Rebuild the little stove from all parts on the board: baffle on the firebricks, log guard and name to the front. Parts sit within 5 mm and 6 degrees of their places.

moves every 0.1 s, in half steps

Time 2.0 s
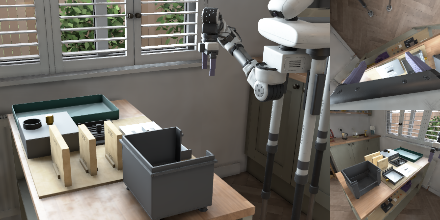C520 R549612671500600500516500401110e579587750

hold
Re490508501
Re475522500
hold
hold
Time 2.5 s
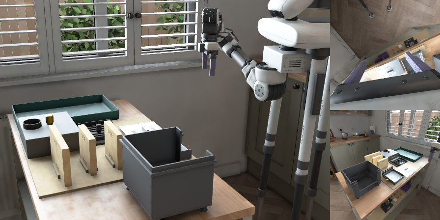C520 R549612671500600500516500401110e576590750

hold
hold
B508503503
B521507507
B537513512
B548517516
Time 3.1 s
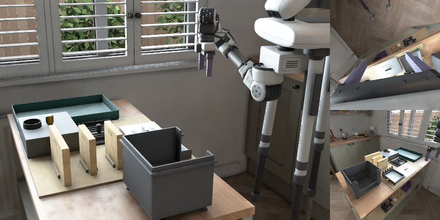C520 R543612666500600500518500402110e568590744

B553519518
B549518517
B538514513
B522508507
hold
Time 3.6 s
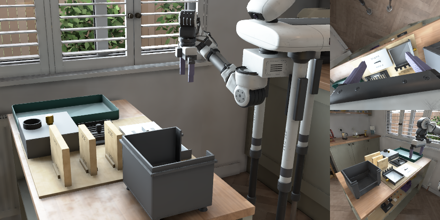C520 R524613647500600501523501403110e546590727

hold
hold
hold
hold
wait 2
R500496500
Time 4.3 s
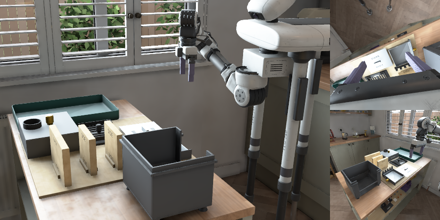C520 R525612648500600500523500403110e546590728

R500486500e500484500
R500468500e500468500
R500454500e500454500
R500444500e499450498
R500444500e499450498
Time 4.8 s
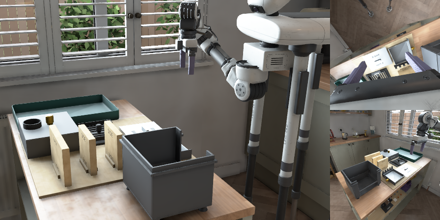C520 R525603648500600501523500403110e546582727

R500450500e499452498
R500454500e500454500
R500454500e500454500
R500454500e500454500
R500460500e501456502
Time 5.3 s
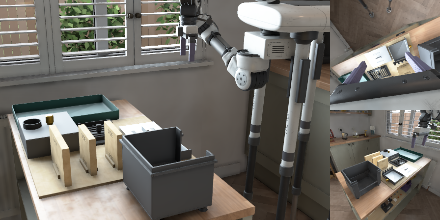C520 R525591648500600500523500403110e546570727

R500470500e501462504
R500486500
hold
hold
hold
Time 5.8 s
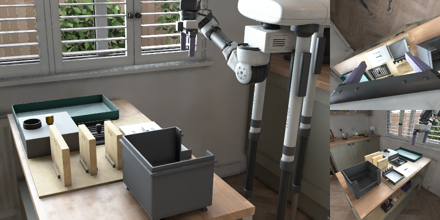C520 R525587648500600500523500403110e546565728

hold
R490508501500504500500
R474518505500512500460
R451536509500524500460
R431552512500534500460
R413568515500542500500e493512504
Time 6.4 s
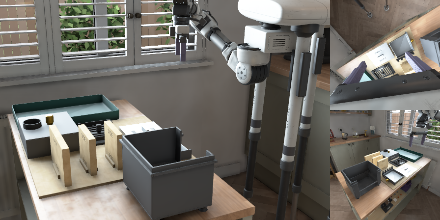C520 R516594649501600500508500400109e545567728

R403576515500546500500e490512501
R397580517501548502460
R397580517501548502471
R397580517501548502500
R397580517499548502500
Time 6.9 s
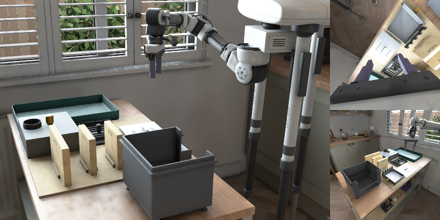C520 R494612653501600501472501404070e540571727

R395580517499550502500
R395578517501550502500
R397578517501550502500
R397580517501548502500
R397582517501548502500
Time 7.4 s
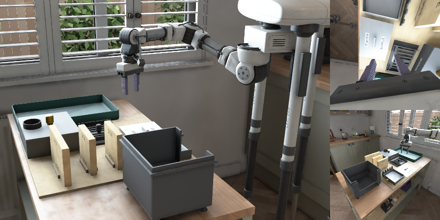C520 R466634657501600500431501427051e529580721

R398582514501548502500
R398584514501548502500
R401584516501548502500
R405584515501544504500
R414582512501540502500
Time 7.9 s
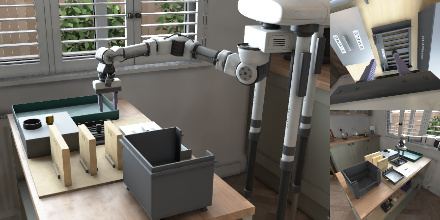C520 R441655662501600500408501461051e517592709

R436570509499530502500
R462556506501520502500
R482532503
R494514500
hold
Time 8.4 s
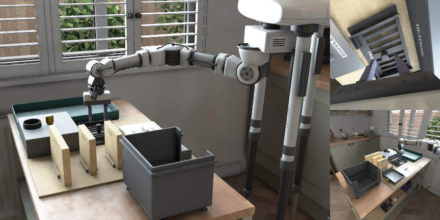C520 R431667663500600501403501475051e512599702

hold
hold
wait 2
R500510500498500501500
R501522502
R501536504
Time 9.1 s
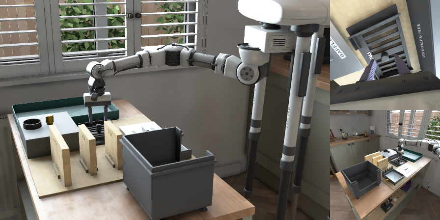C520 R432669663500600500403500475051e512601703

R501540502
R501542502
R500536500
R500522500
R499510498
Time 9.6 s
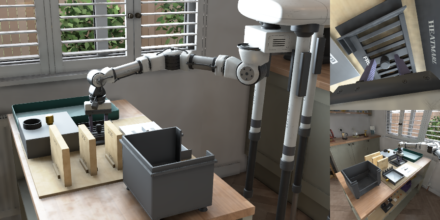C520 R432677663500600500403500475051e512605703

R500502500
hold
R500500500500500500460
R500500500500500500460
R500500500500500500460
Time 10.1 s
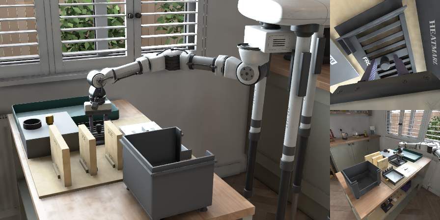C520 R432678663500600500403500475039e512605703

R500500500500500500460
R500500500500500500468
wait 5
R500498500
R500494500
R500490500
R500486500
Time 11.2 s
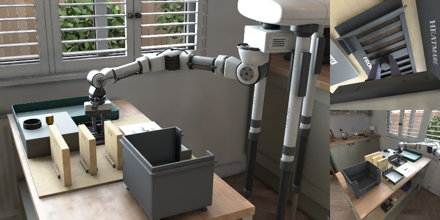C520 R432678663500600500403500475023e512605703

R500482500
R500478500
hold
R500480500
hold
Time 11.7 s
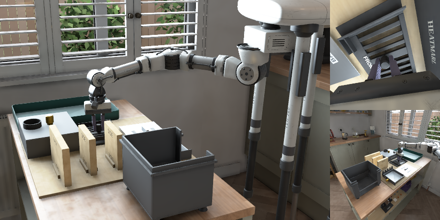C520 R432677663500600500403500475023e512605703

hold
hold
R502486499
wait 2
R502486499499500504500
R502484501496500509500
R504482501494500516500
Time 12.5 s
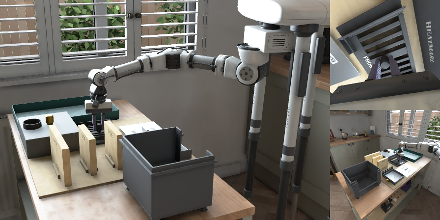C520 R432676663496600498403496475023e513604705

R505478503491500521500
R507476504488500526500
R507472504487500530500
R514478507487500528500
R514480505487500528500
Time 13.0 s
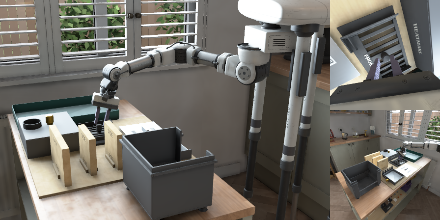C520 R433670664476596490406474477028e522601719

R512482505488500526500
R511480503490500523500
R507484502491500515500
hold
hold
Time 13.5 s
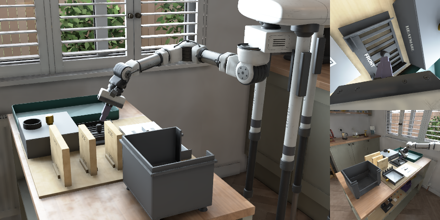C520 R435666665460590482412457480000e530601728

R498502499502500493540
R496504499507500486540
R493506498510500477540
R491508496513500472540
R490506494515500469535
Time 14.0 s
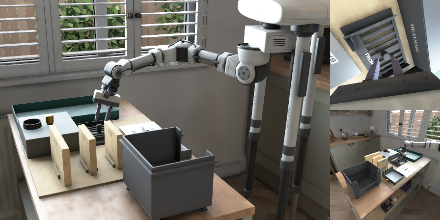C520 R434668664476596489406474477038e524600721

R492506494515500469500
R493508496513500470500
R493514496513500472500
R495526497509500479500
R497538497507500488500
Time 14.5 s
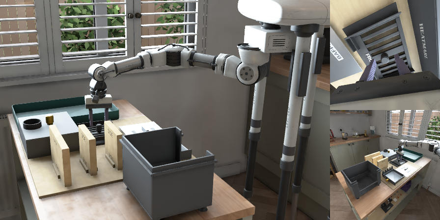C520 R432672663499600499403498475052e513601705

R499544502503500495500
R500540500
R501526502
R500512500
hold
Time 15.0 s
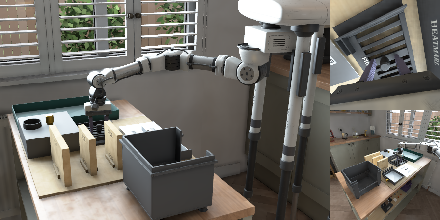C520 R432679663500600500403500475052e512605703

hold
R500500500500500500460
R500500500500500500460
R500500500500500500460
R500500500500500500460
R500500500500500500467
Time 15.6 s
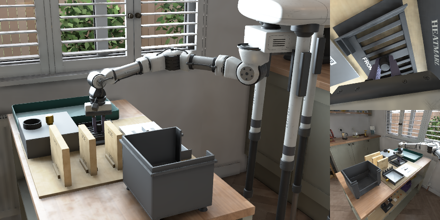C520 R432679663500600500403500475023e512605703

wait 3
R499496498
R499492498
R500488500499500504500
R500484500496500509500
R500480500494500516500
R502476499491500521500
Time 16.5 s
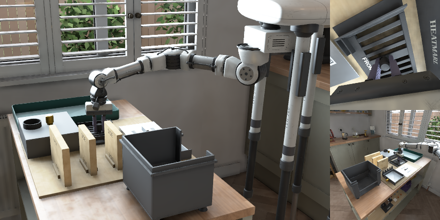C520 R432678663496600498403496475023e513604706

R502474501490500523500
R502468501490500523500
R502472501492500519500
R502476501493500514500
hold
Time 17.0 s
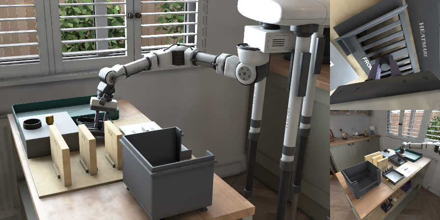C520 R432674664481598492405480476023e520602716

hold
R502486499
hold
hold
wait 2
R502486501498500507500
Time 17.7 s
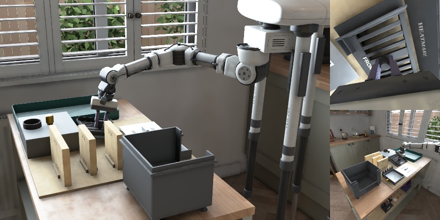C520 R433674664480598491405478476023e520602717

R504486501497500511500
R507482502494500516500
R507480504491500521500
R509478504488500526500
R512476505487500528500
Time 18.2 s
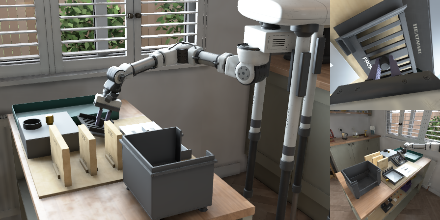C520 R434671664467593486409464478023e526602724

R512476505489500528500
R512476505490500525500
R509476504491500519500
R507474502493500514500
R504474501496500509500
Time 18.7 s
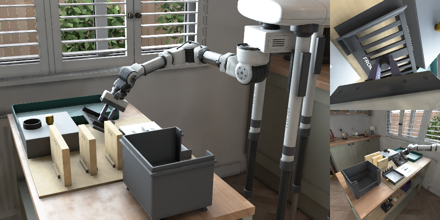C520 R436668665451585479417448481023e535603733

R502472501
R502476501
R502476501
hold
hold
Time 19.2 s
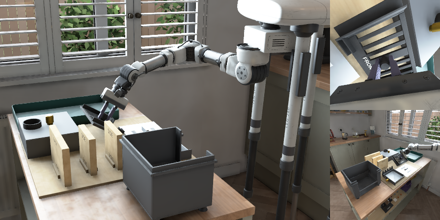C520 R436665665450584478418446482023e536601733

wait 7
R504484501
hold
R504484501
hold
hold
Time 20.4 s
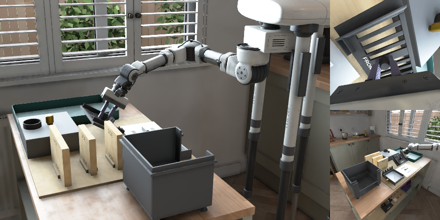C520 R436665665450584478418447482023e536601733

R504480499
R504472499
R509456494
R513444488
R524430473499498504500
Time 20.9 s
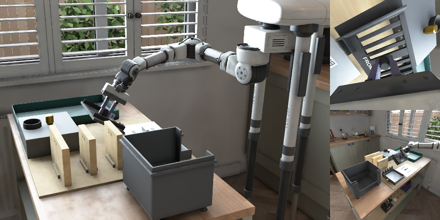C520 R437658663450584479417447482023e536598733

R537424459
R547416442499496502500
R553414428
R557414417
R558418412501498504500
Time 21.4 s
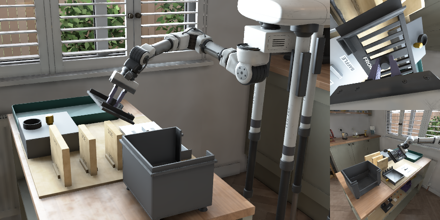C520 R449641647451584478418447480023e536586731

R555422409
R554426407e473470460
R553430403501500504500e461490454
R555434403
R553436401e456492441
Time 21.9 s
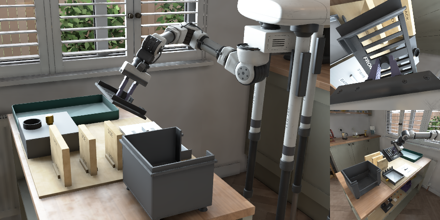C520 R461627626450584480418446479023e529579720

R554438399e456488433
R554444397501500504500e451492422
R554450397e452490413
R555456395e455492406
R557462394499502502500e455502400
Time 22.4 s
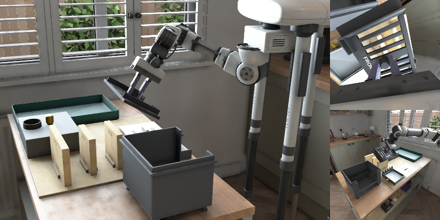C520 R474617600449584481419446478023e517577700

R559468394e461498392
R558476392501500504500e471492390
R556482392501500504500e473502383
R558488392e481506381
R556494392501502502500
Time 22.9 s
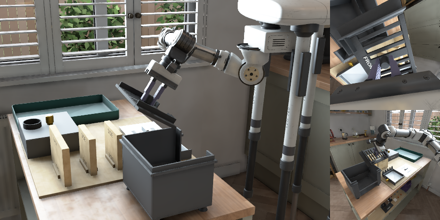C520 R489614569449584483419446479023e508578671

R557496394
R556494398501502504500
R554494405
R545494420
R537492435
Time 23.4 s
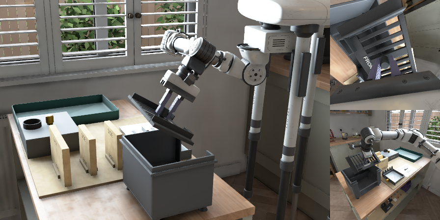C520 R501616545448584485418446479023e511576644

R525490454499500504500
R519490470
R511488487
R507488496
hold
hold
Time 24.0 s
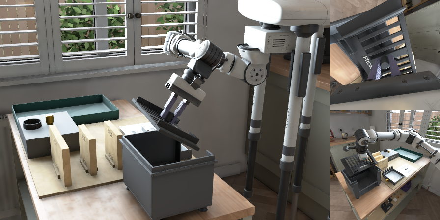C520 R504617539447584485419445479023e514576636

hold
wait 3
R504490501
R508496498
R508504498
R508508498
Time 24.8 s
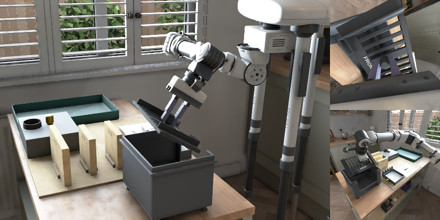C520 R505619539447584485419445479023e514577635

R506508498
R508506498
R508502498
R507500496
R506502498
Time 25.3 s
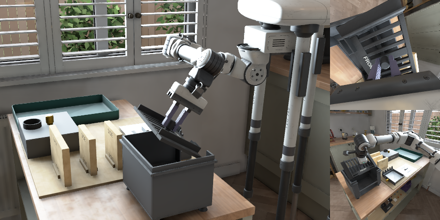C520 R505623537447584485419445480023e513579634

R506508500
R507516504498498501500
R507522504496498499500
R508530506494496500500
R510536508494496500500e485532514
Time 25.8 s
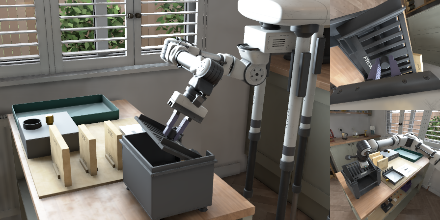C520 R506631538449584481419446479023e512582636

R511540510494496500500e485534514
R510540508e488528511
R508538508496498501500e491520513
R510536508e494518508
R510534506498498501500e494518508
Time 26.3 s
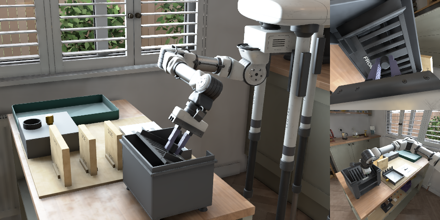C520 R508644540451584478418446479023e508591638

R510530506498498501500e496518501
R509524504e497512503
R507518504500500500500e498510501
R505510503e499506498
R502504501500500500500e499504502
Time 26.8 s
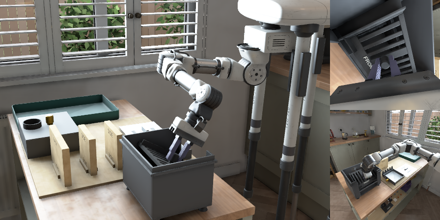C520 R509652540452585478418448479023e508595638

R502498501e500500500
Re501494502
hold
hold
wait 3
R502490501499500498500
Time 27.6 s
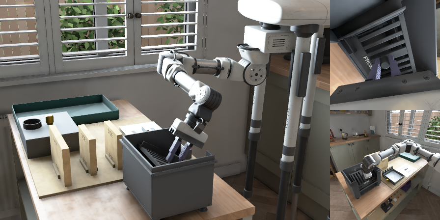C520 R509653540452585478417448479023e508596639

R502494501502500493500
R500498500505500488500
R500502500508500483500
R500504500509500479500
R500506500511500479500
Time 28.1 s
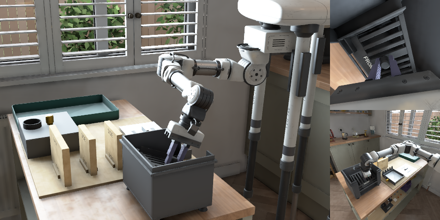C520 R508655540465592483411461476023e507598638

R500506500511500479500
R501508502511500479500
R501508502509500479500
R502508501509500481500
R502508499510500483500
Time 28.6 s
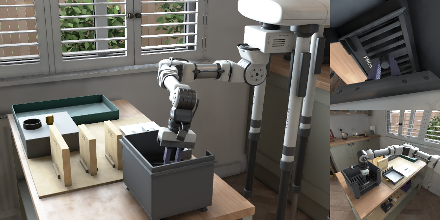C520 R508659539485599492405483473023e508603634

R500508500508500483500
R500508500507500486500
R500506500505500488500
R500504500504500493500
R498502501503500495500
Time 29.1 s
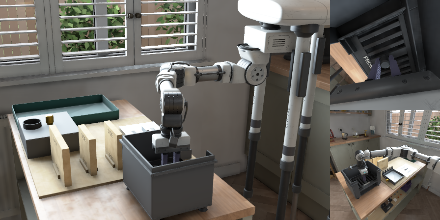C520 R507662539499600499404499472023e510606630

R500506500
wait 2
R498510501500500500514
R498508501
R498506501
R498504501
R498500501
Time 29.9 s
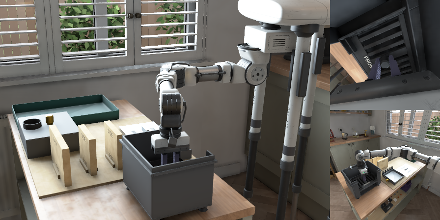C520 R507662539500600499404500472023e510606630

R498496501
hold
hold
hold
hold
hold
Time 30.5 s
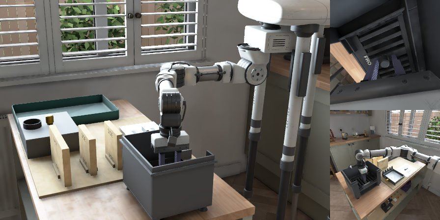C520 R507662539500600499404500472037e510606630

hold
hold
R501504502
hold
hold
hold
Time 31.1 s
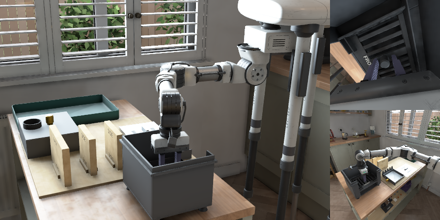C520 R507662539500600499404500472037e510606630

R500484500
R500468500
R501446502500502500500
R504432507500506500500
R510420529500520500500
